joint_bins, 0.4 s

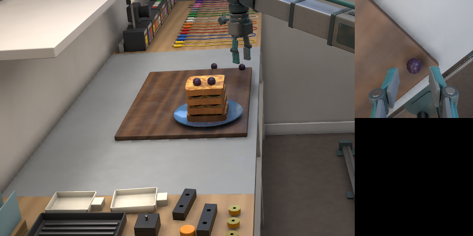R joints 41 99 131 131 0 -99 2, 591 -464 911, 0 1 -100, -68 -73 -1, 40. Torso joints 535. Base. Camera 446 1508 1538, 18 -90 -39, -98 -15 -10

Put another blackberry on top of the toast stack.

128 124 128 128 128 132 128 106 128 128 128 128
